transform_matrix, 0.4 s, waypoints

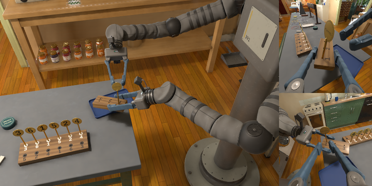R 699 -1 1016, 8 91 -42, 100 -9 1, 25. L 725 55 951, 83 -38 -40, -47 -87 -15, 59. Camera 740 780 1693, -12 -71 -69, -98 18 -2
right matrix: 0.032 0.996 0.083 0.699 0.415 -0.089 0.906 -0.001 0.909 0.006 -0.416 1.016; gripper: 0.025
left matrix: 0.294 -0.466 0.834 0.725 -0.310 -0.872 -0.378 0.055 0.904 -0.147 -0.401 0.951; gripper: 0.059

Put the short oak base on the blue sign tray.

right matrix: 0.036 0.997 0.075 0.665 0.415 -0.083 0.906 -0.127 0.909 -0.002 -0.417 1.045
left matrix: 0.352 -0.027 0.936 0.719 -0.069 -0.998 -0.003 -0.025 0.933 -0.063 -0.353 0.907; gripper: 0.049
